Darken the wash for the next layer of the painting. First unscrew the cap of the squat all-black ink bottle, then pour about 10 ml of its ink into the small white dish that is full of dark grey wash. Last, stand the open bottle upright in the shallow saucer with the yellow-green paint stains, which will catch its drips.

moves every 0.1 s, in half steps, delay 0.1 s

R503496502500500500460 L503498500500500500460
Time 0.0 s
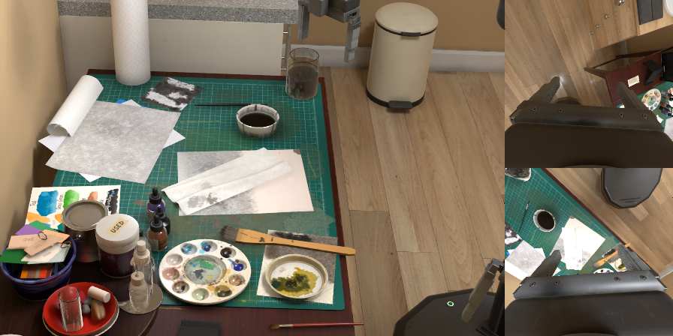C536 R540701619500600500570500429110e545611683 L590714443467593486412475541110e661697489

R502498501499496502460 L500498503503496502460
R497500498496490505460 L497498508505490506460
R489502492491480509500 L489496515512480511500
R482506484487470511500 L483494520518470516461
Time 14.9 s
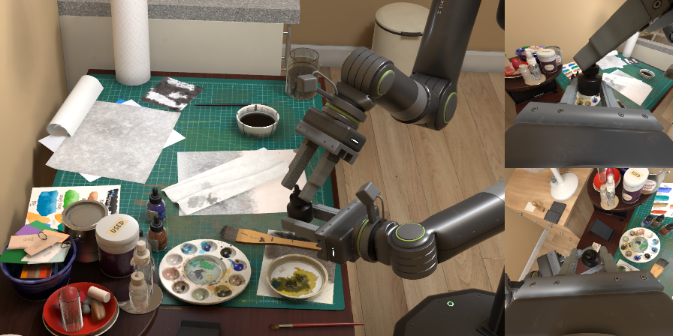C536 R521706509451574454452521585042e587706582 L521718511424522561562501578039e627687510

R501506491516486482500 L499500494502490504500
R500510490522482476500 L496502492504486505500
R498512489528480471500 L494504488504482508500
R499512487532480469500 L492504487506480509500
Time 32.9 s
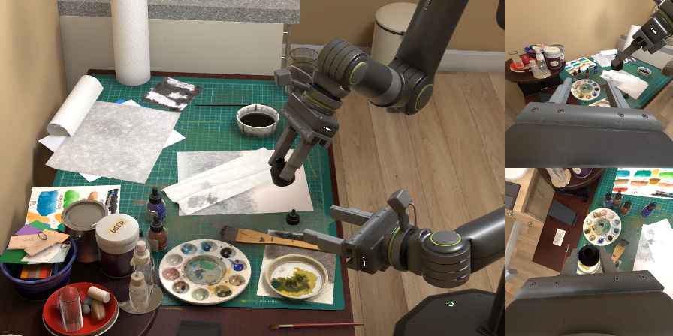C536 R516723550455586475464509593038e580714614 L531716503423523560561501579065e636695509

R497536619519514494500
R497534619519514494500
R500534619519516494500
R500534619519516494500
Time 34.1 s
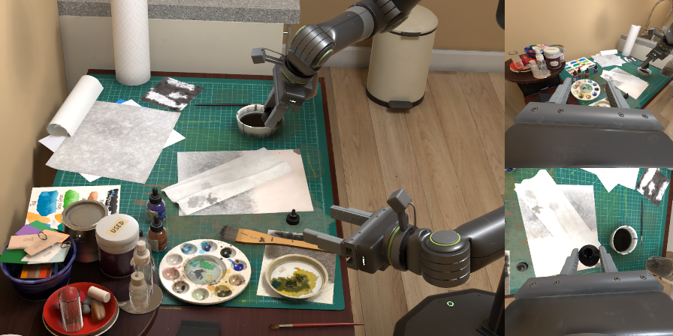C536 R514746626467591525495472596038e577699670 L531716503423523560561501579065e636695509

R500532609519516494500
R501532597520516493500
R500528582521514495500
R499526566521514495500
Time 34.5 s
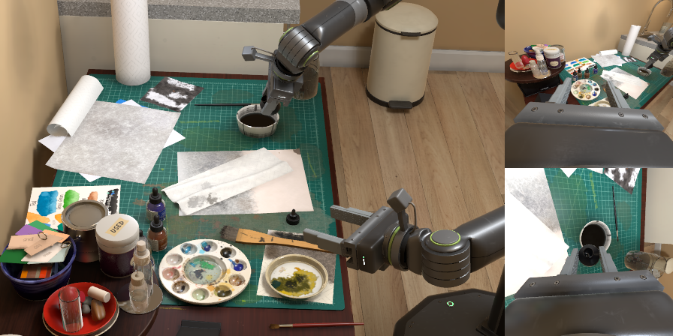C536 R514754651476588542504458591038e577692679 L531716504423523560561501579065e636694509

R500528557519516494500
R501524546518514496500
R501516533514510495500
R500508517508506499500
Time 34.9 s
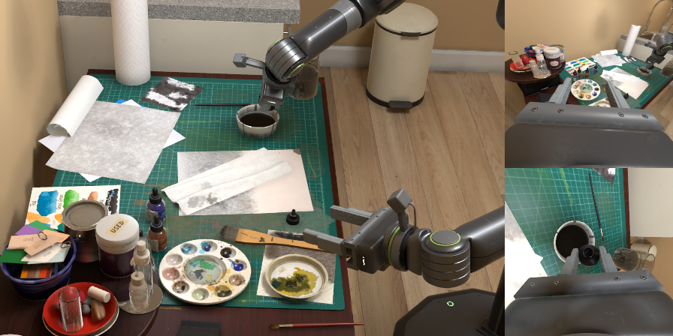C536 R513760664485581557512445582038e577695677 L531716503423523560561501579065e636694509

R502502507
R503498500500500500500
hold
hold
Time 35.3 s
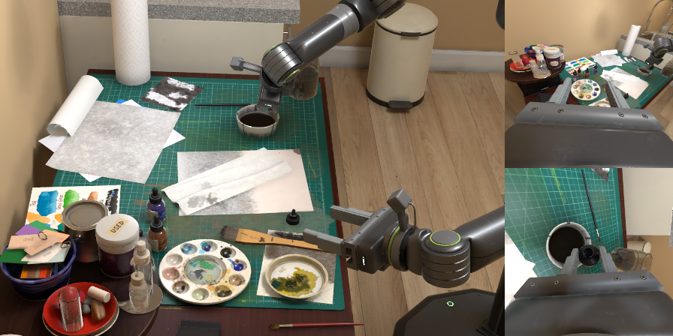C536 R513761666487579560514442580038e576695675 L531716503423523560561501579065e636695509

hold
hold
hold
L503498500
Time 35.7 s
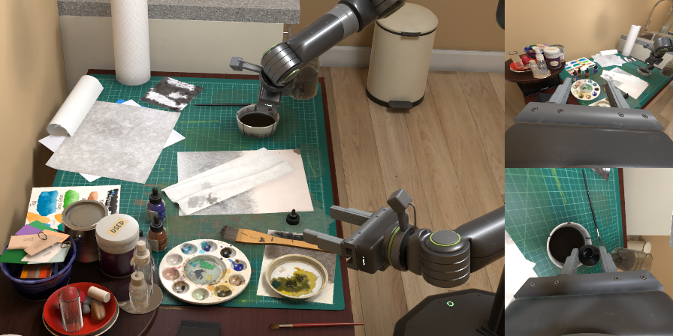C536 R513761666488579560513442580038e576695675 L531716503423523560561501579065e636695509

hold
hold
hold
hold
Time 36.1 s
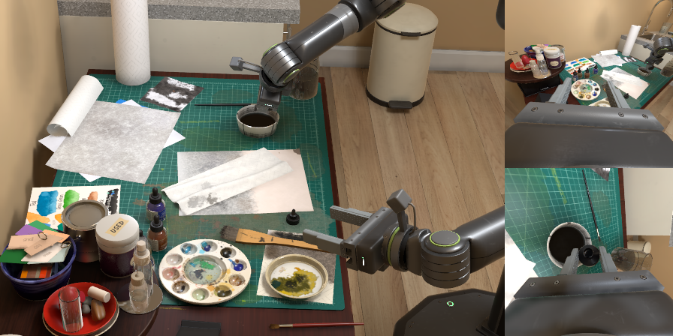C536 R513761666488579560513442580038e576695675 L531716503423523560561501579065e636694509

R504498498508500493500
R504498498513500485500
R504498498517500480500
R503498500519500477500
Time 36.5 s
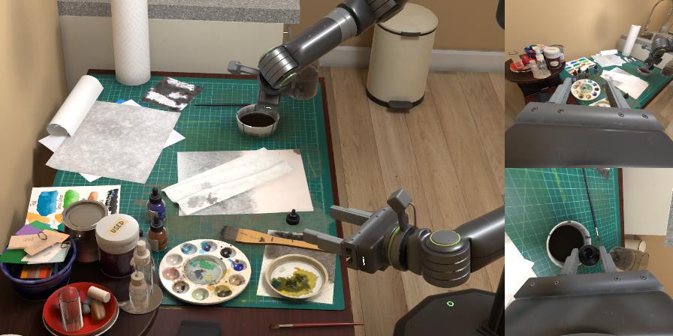C536 R513761666492577564510437577038e575697672 L531716503423523560561501579065e636694509

R504500501519500474500
R503498502520500473500
R504494501522500474500
R503492500520500475500
